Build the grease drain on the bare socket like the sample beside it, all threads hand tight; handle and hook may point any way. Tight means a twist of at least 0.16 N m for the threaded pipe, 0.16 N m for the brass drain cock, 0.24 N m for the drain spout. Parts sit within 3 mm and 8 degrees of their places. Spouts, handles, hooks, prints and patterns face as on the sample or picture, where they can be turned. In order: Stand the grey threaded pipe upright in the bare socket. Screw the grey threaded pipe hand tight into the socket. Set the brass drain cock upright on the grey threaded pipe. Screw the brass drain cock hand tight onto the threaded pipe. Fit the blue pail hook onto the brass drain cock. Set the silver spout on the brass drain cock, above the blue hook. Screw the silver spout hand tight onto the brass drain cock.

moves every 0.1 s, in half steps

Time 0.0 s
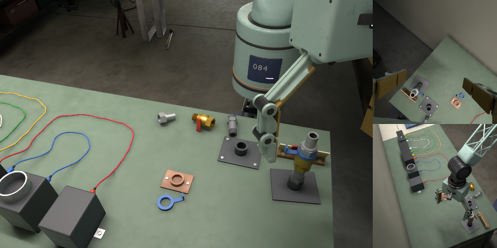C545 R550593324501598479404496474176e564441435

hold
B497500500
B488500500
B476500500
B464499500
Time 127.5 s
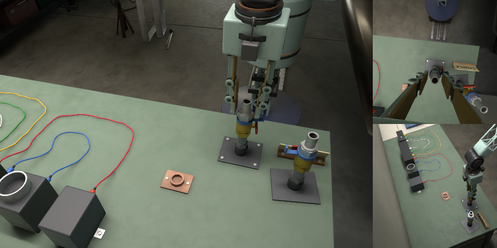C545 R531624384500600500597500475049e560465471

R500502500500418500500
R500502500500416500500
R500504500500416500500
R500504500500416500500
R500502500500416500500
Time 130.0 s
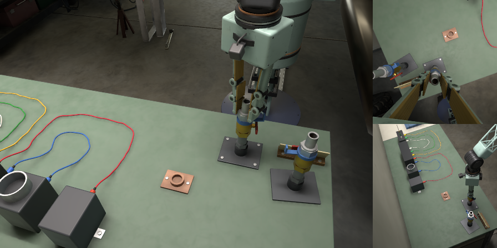C545 R531626383500600500430500571035e560466470

R500502500500522500500
R500502500500554500500
R500502500500576500500
R500502500500582500500
R500502500500582500500
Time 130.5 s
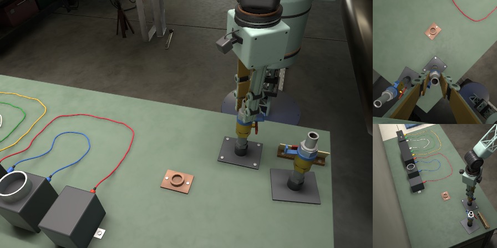C545 R531626383500600500478500598035e560466470

R500502500500582500500
R500502500500582500500
R500502500500582500500
R500502500500582500500
R500502500500582500500
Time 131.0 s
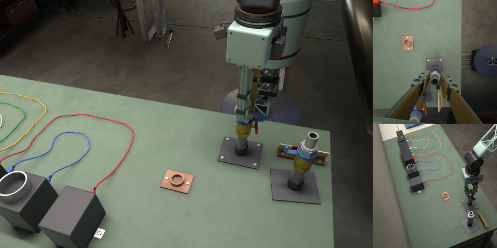C545 R531626383500600500552500586035e560466470

R500502500500582500500
R500502500500582500500
R500502500500582500500
R500502500500582500500
R500502500500582500500
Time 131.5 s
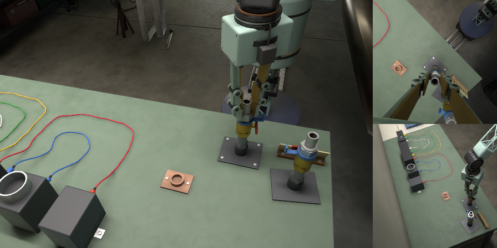C545 R531626384500600500596500526035e560466470

R500502500500580500500
R500502500500580500500
R500502500500582500500
R500502500500582500500
R500502500500582500500
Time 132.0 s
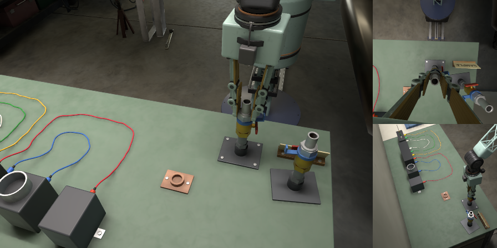C545 R531626384500600500589500454035e560466470

R500502500500582500500
R500502500500582500500
R500502500500582500500
R500502500500582500500
R500502500500582500500
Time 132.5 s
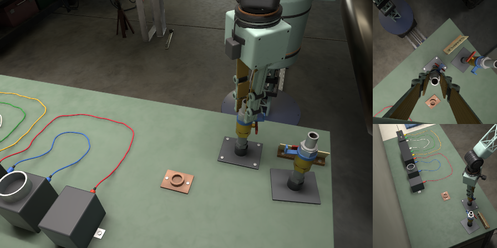C545 R531626383500600500532500405035e560466470

R500502500500582500500
R500502500500580500500
R500502500500580500500
R500502500500582500500
R500502500500582500500
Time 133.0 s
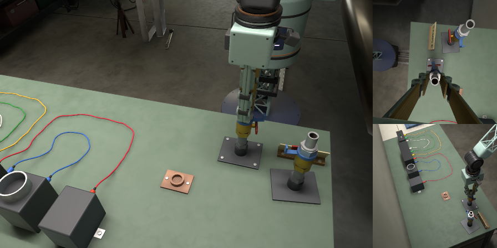C545 R531626383500600500458500409035e560466470

R500502500500582500500
R500502500500582500500
R500502500500580500500
R500502500500570500500
R500502500500556500500
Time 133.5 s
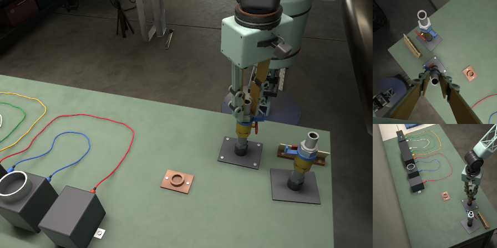C545 R531626383500600500410500457035e560466470

R500502500500542500500
R500502500500532500500
R500502500500522500500
R500502500500514500500
R500502500500508500500
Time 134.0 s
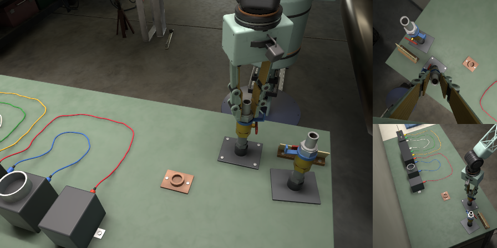C545 R531626383500600500403500478035e560466470

hold
hold
R500502500500510500500
R500502500500516500500
R500502500500514500500
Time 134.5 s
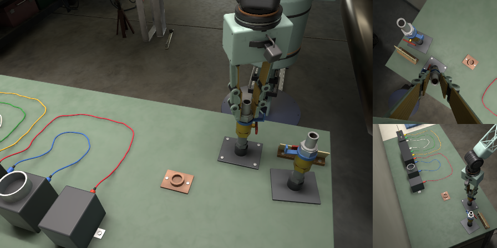C545 R531626383500600500401500484035e560466470

hold
hold
R500502500500504500516
hold
hold
hold
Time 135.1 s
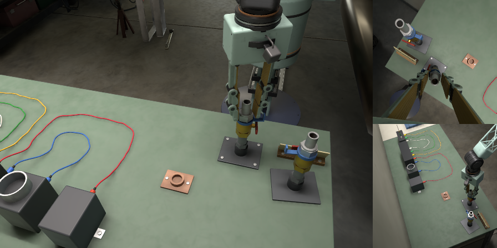C545 R531627383500600500401500485051e560466469

hold
hold
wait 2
R500486500
R500470500
R502448504497500501500
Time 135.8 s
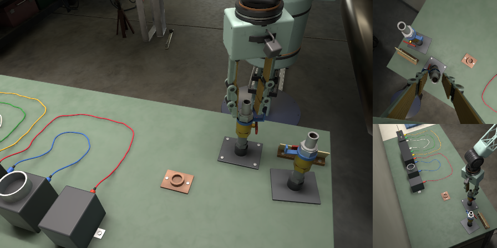C545 R531622384500600500401500486051e560465471

R503436507494500501500
R504436515482500505500
R506444521470500509500
R508452524463500512500
R508456524465500513500
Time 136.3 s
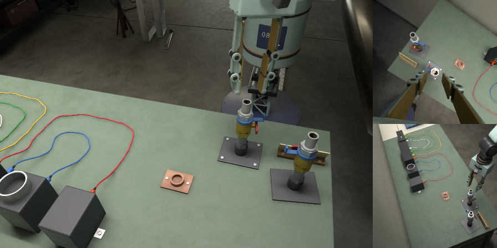C545 R533608388493597477401490487051e566449489

R507470519474500509500
R506478513485500504500
R502492504494500501500
R500498500
hold
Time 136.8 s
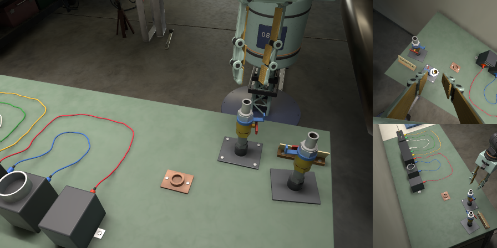C545 R534604390489594467402485489051e569443499

hold
R500500500500500500500
hold
hold
hold
hold
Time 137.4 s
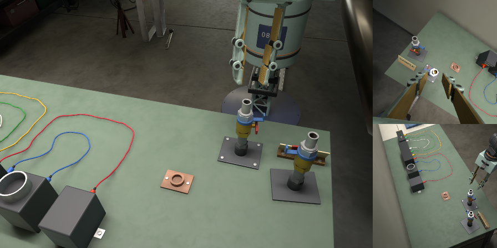C545 R534604390489594467402485489051e569443499

hold
hold
hold
hold
hold
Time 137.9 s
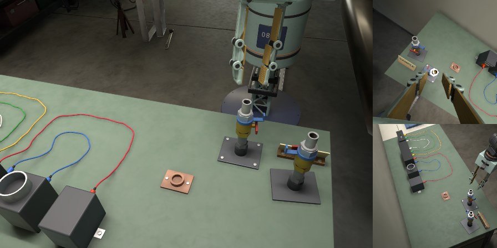C545 R534604390489594468402485489051e569443499

done
